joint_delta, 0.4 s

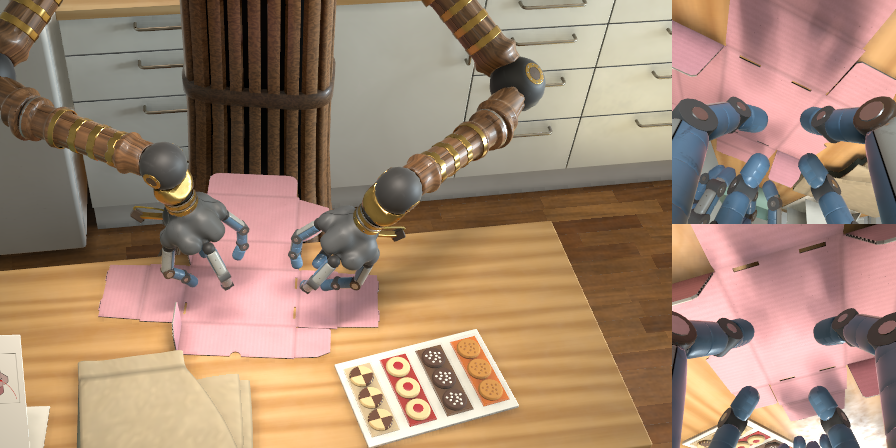R joints 38 61 -96 104 71 -79 -57, 594 -9 965, -7 26 -96, -54 80 26, 78, tips 0 -49 179, 49 0 179, 0 49 179, -49 0 179. L joints 67 55 -95 106 80 -78 -71, 596 183 969, -4 -50 -86, 30 82 -49, 47, tips 0 33 179, 33 0 179, 0 -34 179, -33 0 179. Torso joints 489. Base. Camera 1837 226 2365, -70 0 -71, -5 100 5

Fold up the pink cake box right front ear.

R438545450532448453519500t500500500i500500500m500501500r501500500 L552456535416593520457499t500500500i500500500m500500500r500500500 B500500500
